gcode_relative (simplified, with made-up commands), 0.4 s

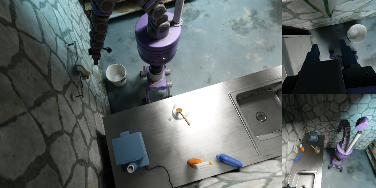R 193 -481 266, 7 -39 -92, -98 -18 0, 50. Base. Camera 815 -121 1212, -33 -5 -94, 8 99 -8

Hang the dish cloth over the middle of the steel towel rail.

M2
